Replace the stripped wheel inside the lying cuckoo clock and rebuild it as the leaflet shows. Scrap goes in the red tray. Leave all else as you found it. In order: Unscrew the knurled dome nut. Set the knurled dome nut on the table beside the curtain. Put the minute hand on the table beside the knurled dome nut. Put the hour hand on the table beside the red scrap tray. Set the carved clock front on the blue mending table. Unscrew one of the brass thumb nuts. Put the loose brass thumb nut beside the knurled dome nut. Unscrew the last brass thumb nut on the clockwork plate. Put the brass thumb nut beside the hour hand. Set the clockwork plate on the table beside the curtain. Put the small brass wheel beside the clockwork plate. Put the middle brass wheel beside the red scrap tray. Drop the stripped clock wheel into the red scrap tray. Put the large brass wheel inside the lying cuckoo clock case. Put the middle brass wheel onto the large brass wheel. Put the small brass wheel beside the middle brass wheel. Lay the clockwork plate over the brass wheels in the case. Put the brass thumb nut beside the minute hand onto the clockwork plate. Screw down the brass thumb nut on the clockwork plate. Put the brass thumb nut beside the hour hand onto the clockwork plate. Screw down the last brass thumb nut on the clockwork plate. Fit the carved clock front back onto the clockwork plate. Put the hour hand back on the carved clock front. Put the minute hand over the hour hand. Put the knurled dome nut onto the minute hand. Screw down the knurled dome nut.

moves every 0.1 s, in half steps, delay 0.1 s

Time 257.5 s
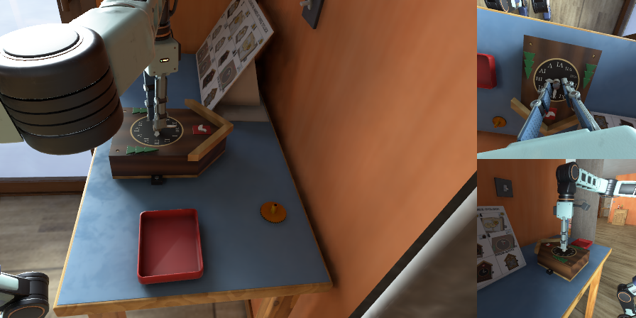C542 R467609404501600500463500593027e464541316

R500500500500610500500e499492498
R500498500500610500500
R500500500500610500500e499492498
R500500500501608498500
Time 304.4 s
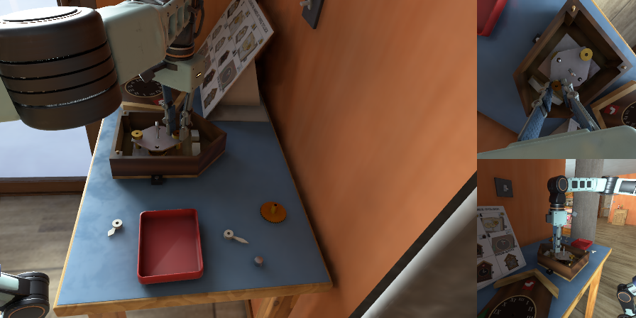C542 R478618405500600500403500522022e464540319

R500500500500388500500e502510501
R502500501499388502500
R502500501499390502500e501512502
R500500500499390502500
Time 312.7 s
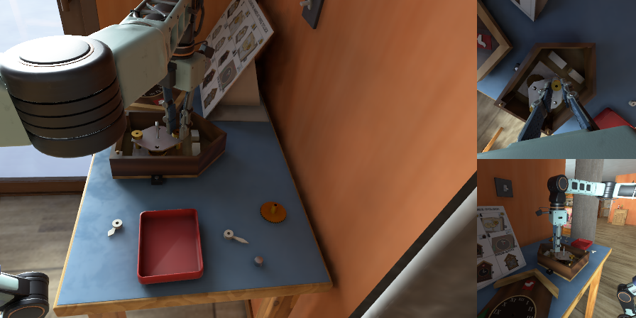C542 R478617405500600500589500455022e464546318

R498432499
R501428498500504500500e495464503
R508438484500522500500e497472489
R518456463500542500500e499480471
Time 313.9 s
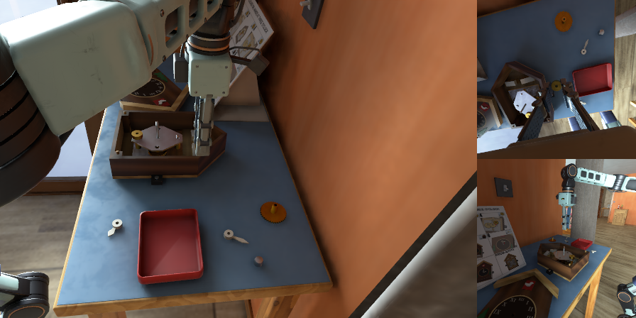C542 R497598366500600501506501400022e460533286

R545500408498564501500e481494445
R545500406498564499500e479496445
R545502406498566499500e478496449
R543506408500568500500e479498453
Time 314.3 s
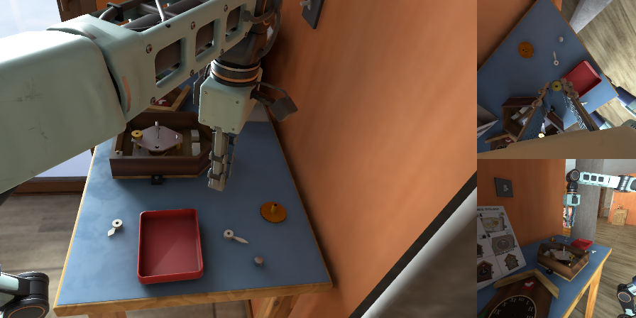C542 R506598346500600500458500409022e455532274

R537526423498570499500e483506462
R528550441498572499500e491518473
R516576469499570498500e498528483
R506590487499564498500e503536490
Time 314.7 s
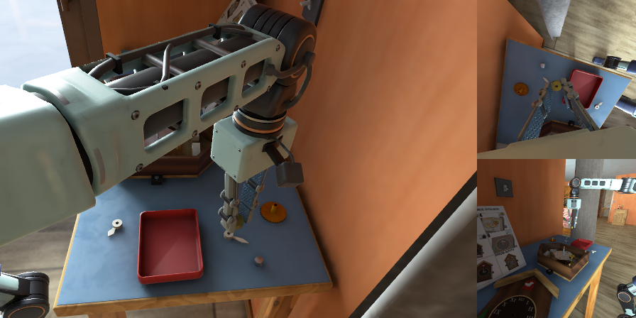C542 R513608333500600500417500444022e453536268

R501586496498554499500e505536497
R500568500500542500500e504530499
R499546502501528498500
R499530502501514498500
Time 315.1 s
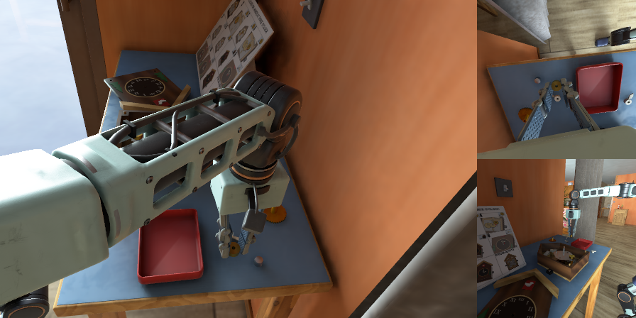C542 R513624332500600500403500474022e454542267

R500522500500506500500
R500520500
R500520500
R500518500
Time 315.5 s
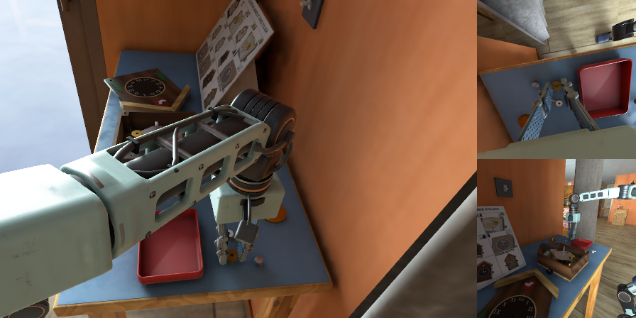C542 R513629332500600500403500477022e455544268

R500512500
hold
hold
R500502500500500500514
R500502500500500500512
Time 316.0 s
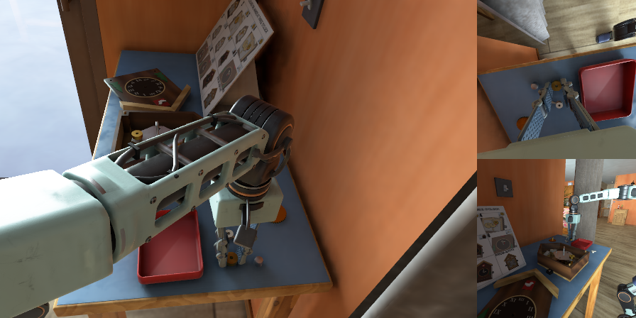C542 R513630332500600500403500477022e455544268

hold
hold
R500490500
R500474500e495492495
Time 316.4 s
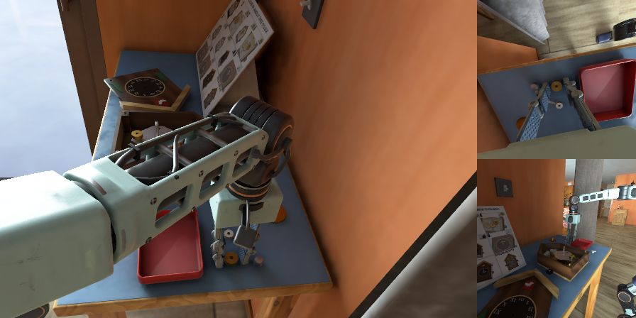C542 R513630332500600500403500477034e455544268

R500450500500510500500e495478497
R500426500500528500500e494464498
R499410502500546500500e493450502
R497404503500560500500e492444506
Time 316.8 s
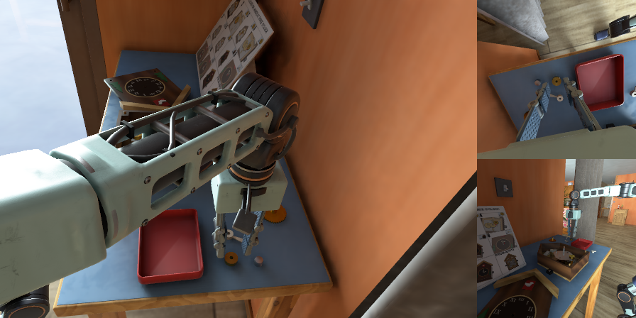C542 R513617332500600500400500491034e453537267

R488412515500570500500e491444510
R470432534500574500500e494452515
R455456552499572502500e497460520
R445480568499570502500e501466527
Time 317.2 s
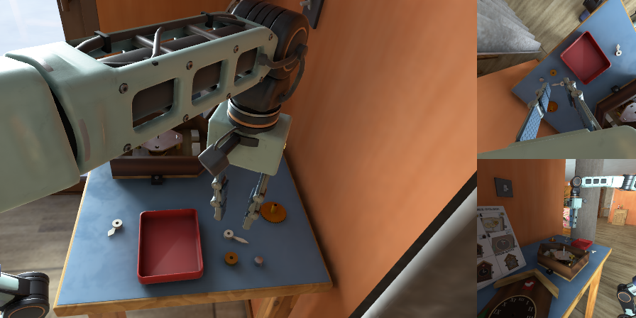C542 R508600337501600500409501542034e452526270

R438496577500570500500e506472533
R436500578500568500500e505472536
R436500578500566500500e506472541
R436500578502568501500e507474545
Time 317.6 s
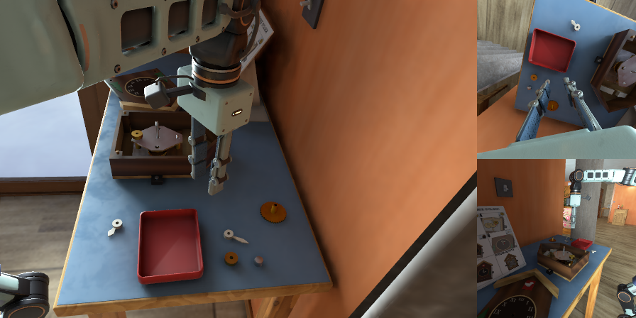C542 R497598352501600500437501578034e452521276

R436500578502568501500e505472551
R436502576502568501500e504472557
R436500578502568501500e503474559
R436500578502566501500e500474562
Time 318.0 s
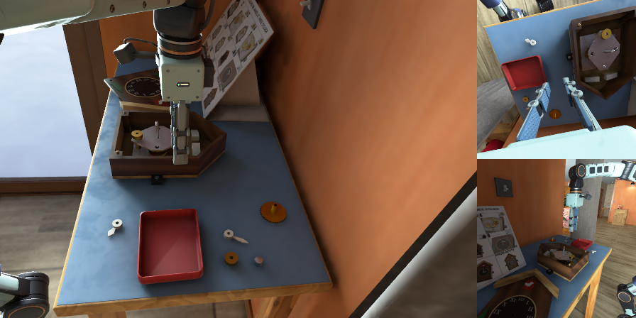C542 R481599371501600500490500600034e454513291

R436500578502566501500e497474565
R434498578500568500500e494474569
R436500578500568500500e493476573
R438504577502568501500e489480572
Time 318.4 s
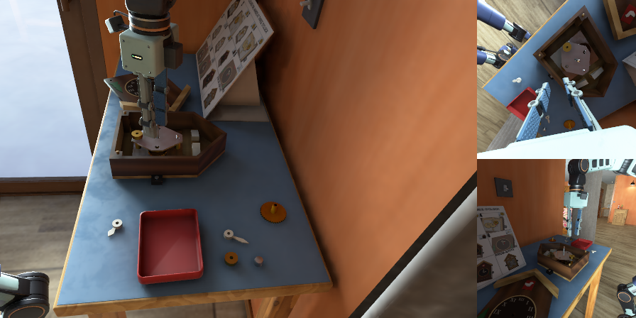C542 R466598389500600499540501592034e453507307

R445512566502566501500e489486563
R461524546502558501500e493494550
R478544527502542501500e501506535
R493564511502520501500e511522521
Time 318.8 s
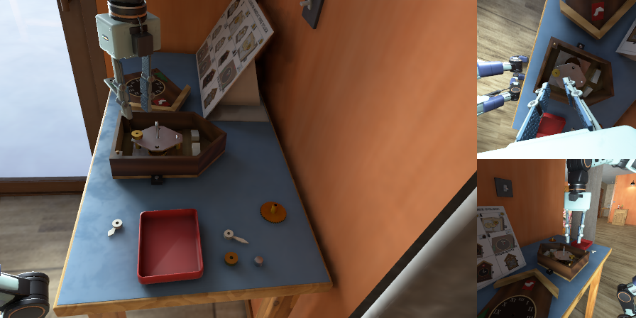C542 R456603401500600500577500564034e451506319

R499566502e515530512
R500550500e513524507
R498536499e509518506
R500528500e505512505
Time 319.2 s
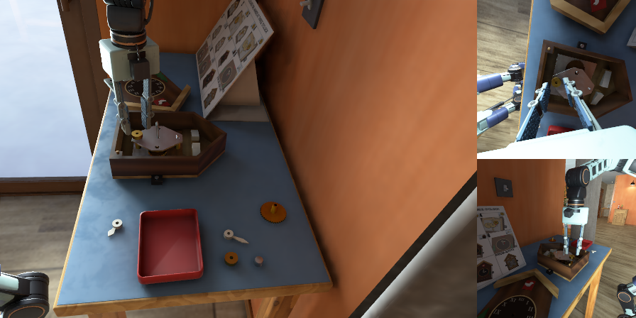C542 R456615402499600500580501560034e454511321

R501520498501500498466e503508503
hold
R500500500
hold
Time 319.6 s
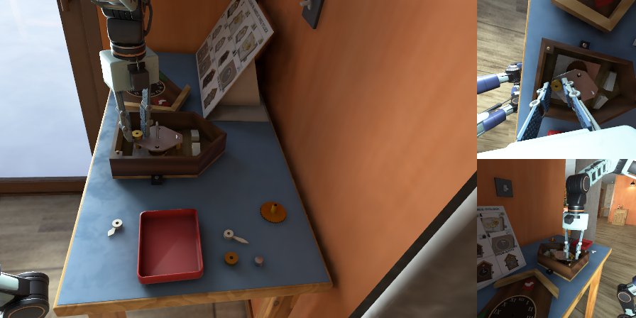C542 R456619402500600500580500560024e455512321

hold
hold
hold
hold
R500500500500476500500
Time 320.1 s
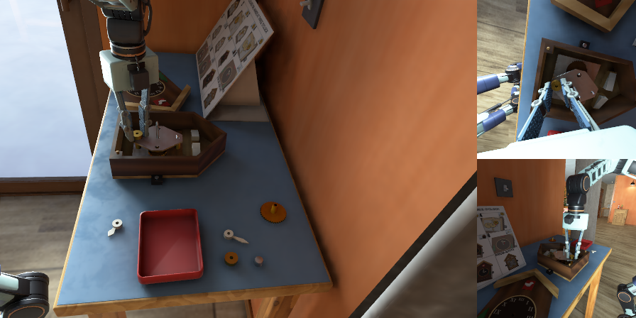C542 R456619402500600500580500560023e455512321

R500500500500450500500
R500500500499422502500e513524491
R500500500499400502500
R500500500499392502500e515532490
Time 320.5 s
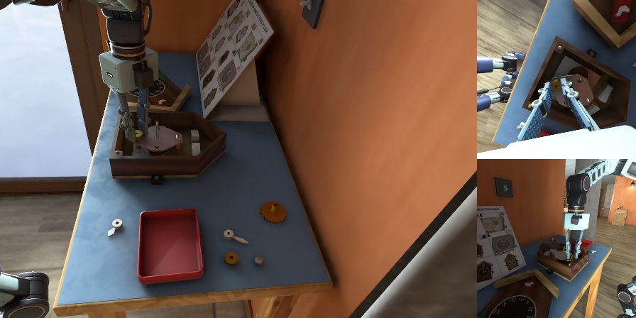C542 R456619402500600500545500589023e457516320

R500500500500390500500
R500500500500390500500e513530491
R500500500500390500500
R500500500499390502500e510526492
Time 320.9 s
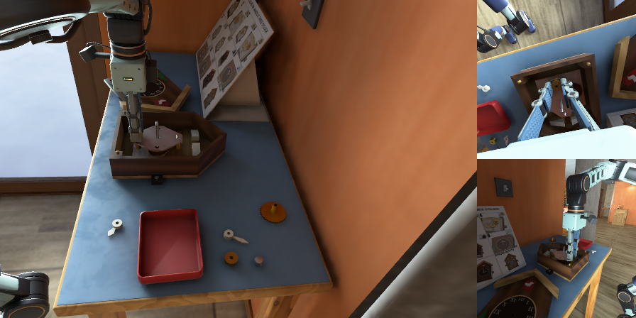C542 R456618402500600500465500594023e459522318

R500500500499390502500e510528492
R500500500499388502500e510528494
R500500500499390502500e508524492
R500500500499390502500e507524496
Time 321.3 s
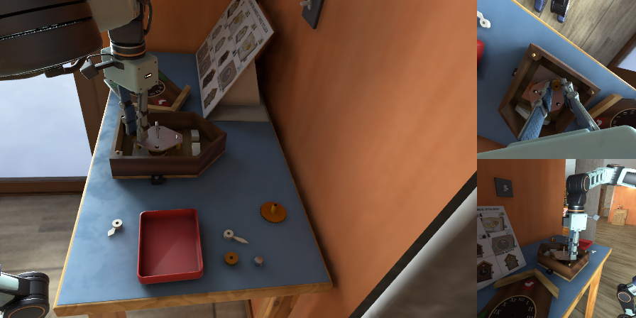C542 R456618402500600500407500537022e461527316

R500500500500390500500
R500500500499390502500e506520493
R500500500499388502500e507526498
R500500500499390502500
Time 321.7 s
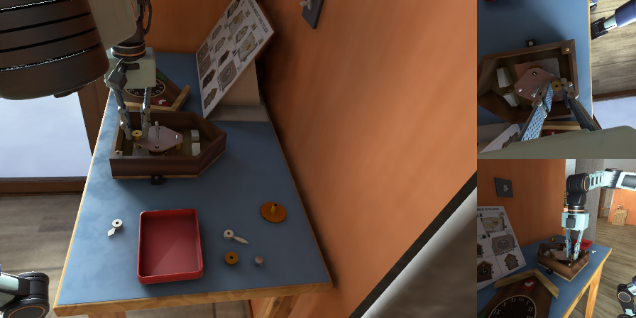C542 R455618402500600500410500456022e462532316

R500500500500390500500e504520499
R500500500500390500500
R500500500499390502500e503514497
R500500500499390502500e504520501
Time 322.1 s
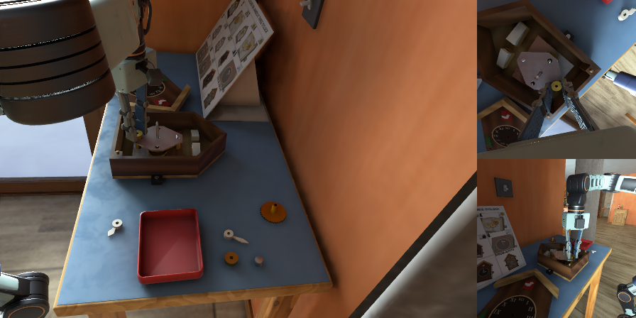C542 R455618402500600500473500404022e463535315

R500500500500390500500
R500500500500390500500e502514499
R500500500500394500500
R500500500500414500500e501512502
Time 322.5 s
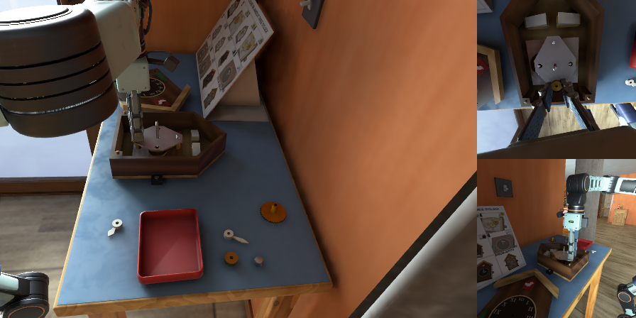C542 R455618402500600500552500415022e464538315

R500500500500440500514
R500500500500488500512
R500500500500536500500e499496502
R499500502500576500500
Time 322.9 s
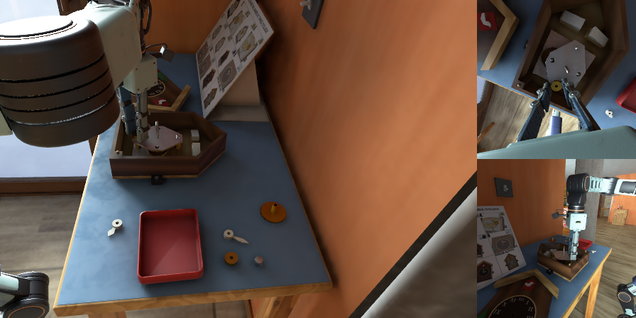C542 R456618402500600500573500432034e464539314

R499500502500600500500e498488501
R500500500500608500500e498490501
R501500498500610500500e498488501
R500498500500610500500e498486501
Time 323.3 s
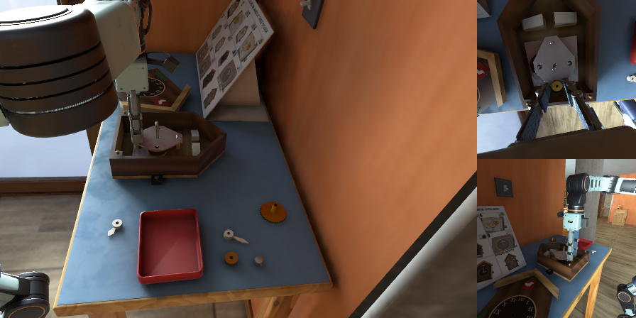C542 R456618402500600500508500400034e463536315

R500500500500610500500
R500500500500610500500e497486503
R500500500500610500500
R500500500500610500500e497486505
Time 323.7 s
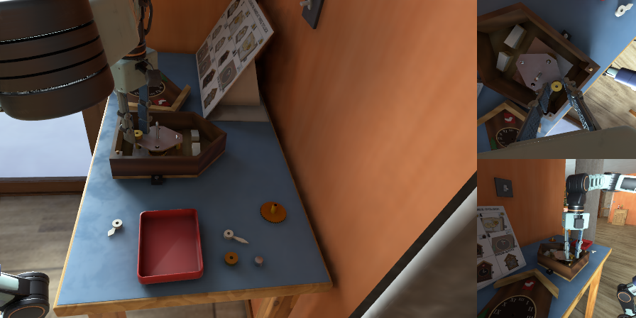C542 R455618402500600500432500427034e463532315

R500500500501610498500
R500500500501610498500e495482503
R500498500500610500500
R500500500500610500500e495482505
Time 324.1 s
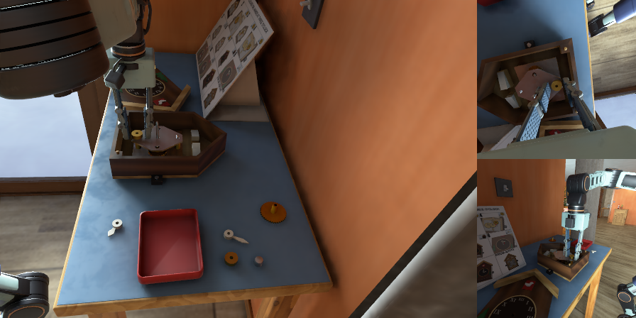C542 R455618402500600500400500502034e461528316

R500500500500610500500
R500500500500610500500e493480504
R502500501500610500500
R498500499500608500500e493478504
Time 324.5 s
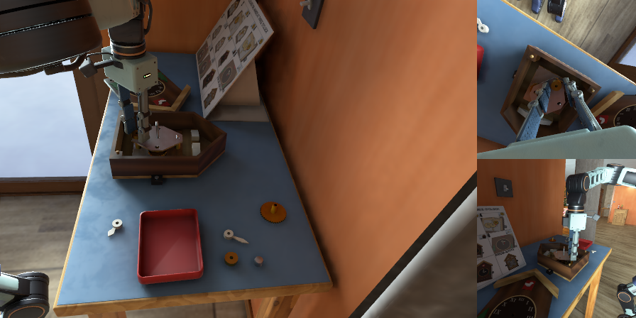C542 R456618402500600500434500575034e460523318

R500498500501610498500
R500500500501610498500e490474506
R500500500500610500500
R500500500502610501500e488474507
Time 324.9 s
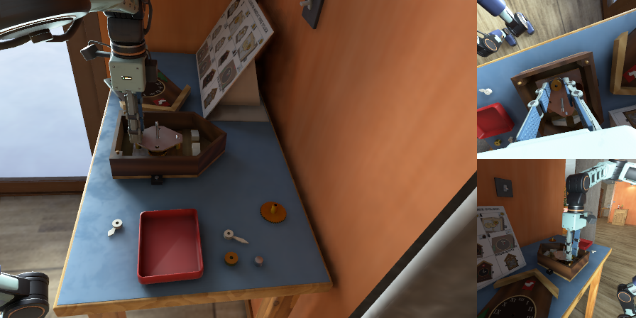C542 R455618402500600500511500599034e457517320

R500500500501606498500
R500500500500588500500e488478507
R500498500500560500466
R501500498500510500500
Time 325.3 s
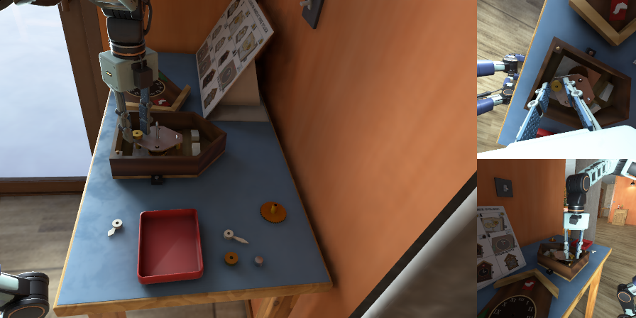C542 R456618402500600500574500568034e455513321

R498500499500462500500e508514494
R500500500500424500500
R500500500500400500500e516530488
R500500500499390502500
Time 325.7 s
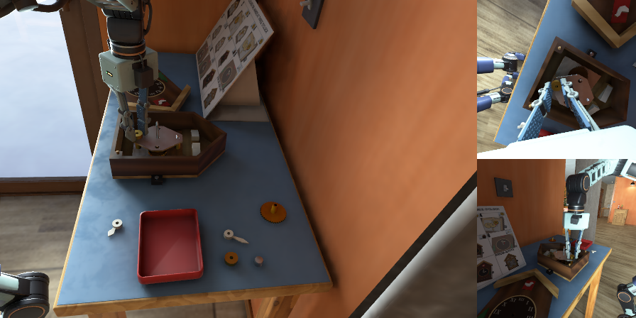C542 R455618402500600500546500589022e457517320

R500500500499390502500e513530489
R500500500500390500500
R500500500500390500500e512530493
R500500500499390502500
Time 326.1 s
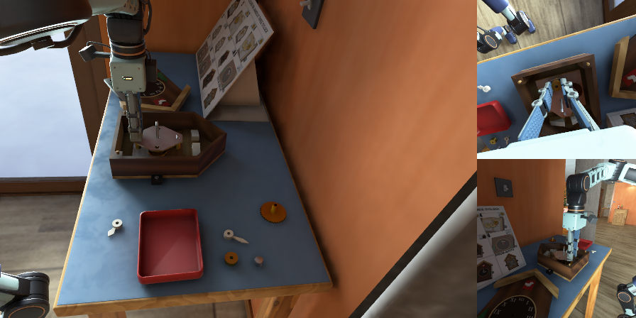C542 R455618402500600500465500594022e459523317

R500500500499388502500e510526494
R500500500500390500500
R499500502500390500500e507524496
R499500502499390502500
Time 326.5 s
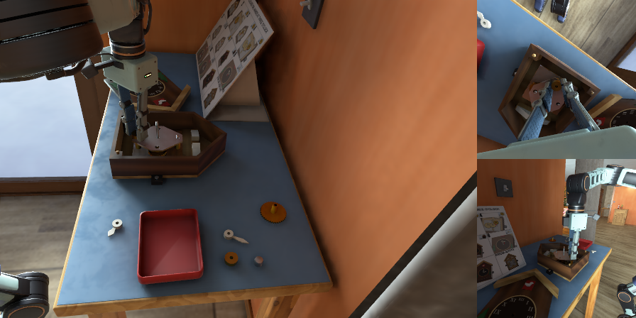C542 R455618402500600500407500536022e461528316

R499500502499390502500e506524500
R499500502499390502500
R499500502499390502500e505522495
R499500502499390502500
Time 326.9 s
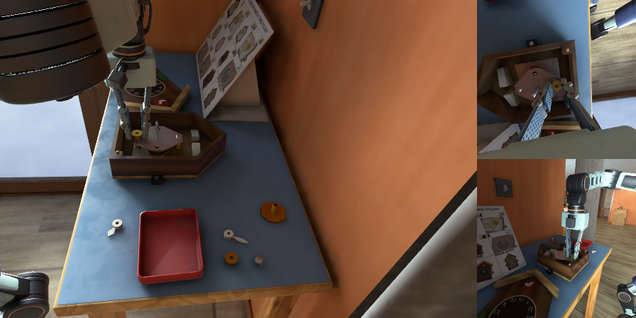C542 R456618402500600500410500456022e462532316

R499500502499390502500e505520495
R499500502499390502500
R499500502499390502500e504522499
R500500500499390502500
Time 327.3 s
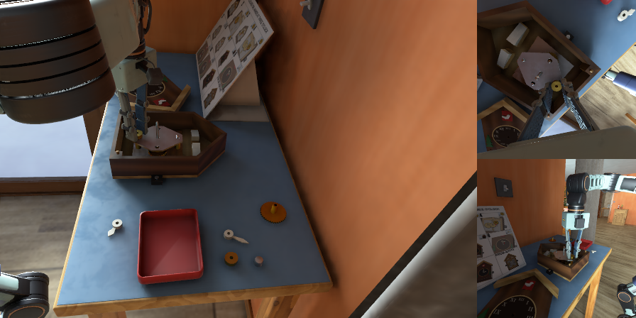C542 R456618402500600500472500404022e463536315

R500500500499390502500e503516497
R500500500499388502500
R500500500499392502500e502514499
R500500500500414500500
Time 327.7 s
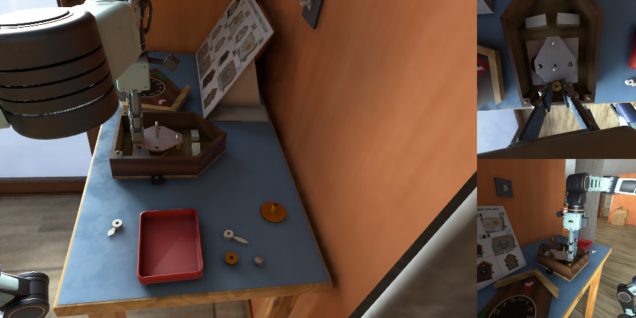C542 R456618402500600500553500415022e464539315

R500500500500438500500
R500500500500466500500e501506496
hold
R500500500500498500500
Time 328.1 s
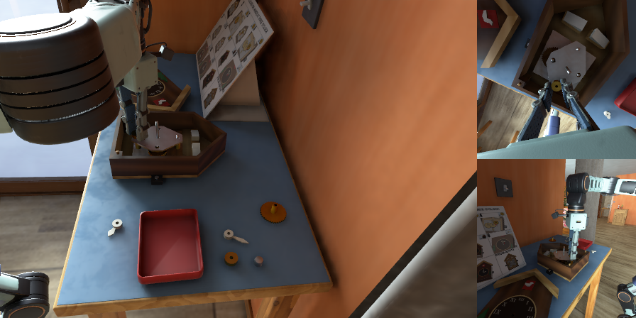C542 R456618402500600500581500441022e464540315

hold
hold
R500500500500524500515
R500500500500550500512e499496502
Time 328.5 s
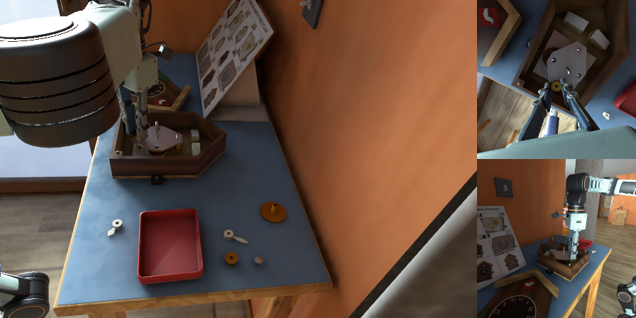C542 R456618402500600500577500436024e464539315

R500500500500578500500
R500500500500598500500e498488499
R500500500501608498500e498490499
R500500500500610500500
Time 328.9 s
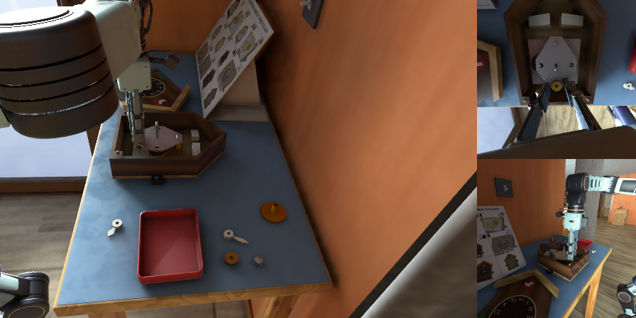C542 R456618402500600500519500402034e464537315

R500500500500610500500e498486501
R500500500501610498500e498488501
R498500499501610498500
R500500500500610500500e497486503
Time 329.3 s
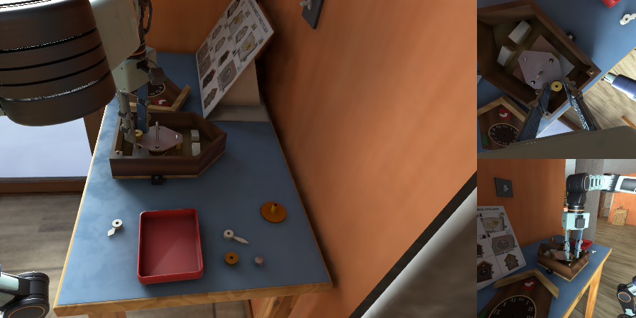C542 R455618402501600500440500420034e463533315

R500500500500610500500
R500500500500612500500e496482501
R500498500500610500500e496484501
R500500500500610500500
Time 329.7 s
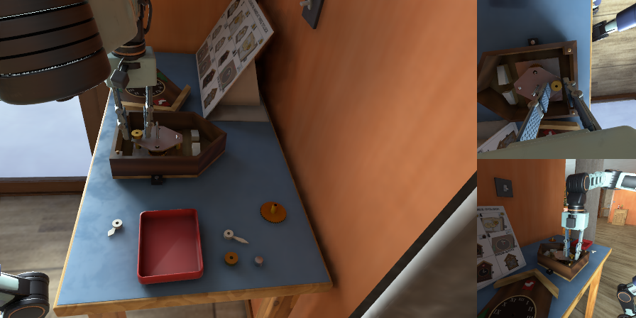C542 R455618402500600500400500491034e462530316

R500500500501610498500e495482503
R500500500501610498500
R500500500500610500500e493480502
R500498500500608500500
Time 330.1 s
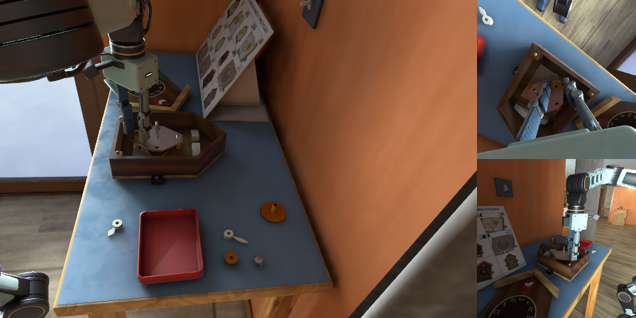C542 R456618402500600500427500568034e460525317

R500500500500610500500e492478506
R500500500501610498500
R500500500501610498500e490476506
R500498500502610499500
